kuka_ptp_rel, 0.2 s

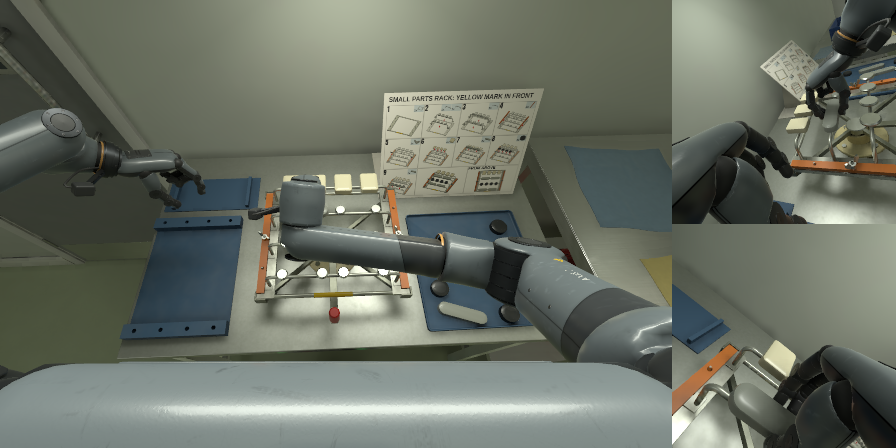R joints 39 19 -73 98 4 -80 82, 504 78 158, 3 1 -100, 100 5 3, 28, tips 16 24 123, 25 68 125, 6 68 124, -13 42 58. L joints 17 85 -32 104 123 -48 -45, 493 322 231, -12 -23 -97, -64 76 -11, 24, tips 17 -18 124, 26 -74 125, 6 -44 75, -13 -40 66. Torso joints 869. Base. Head 0 60. Camera 117 1 753, 50 0 -87, 0 -100 0

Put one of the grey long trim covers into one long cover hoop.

R: PTP_REL {A1 0.04, A2 -0.06, A3 -0.02, A4 -0.06, A5 0.01, A6 -0.02, A7 0.01}
R: GRIP(13.0)
R: SET_thumb({thumb_x 0.9, thumb_y -1.1, thumb_z 0.0})
L: PTP_REL {A1 -0.02, A2 -0.02, A3 0.02, A4 -0.08, A5 0.06, A6 -0.05, A7 -0.09}
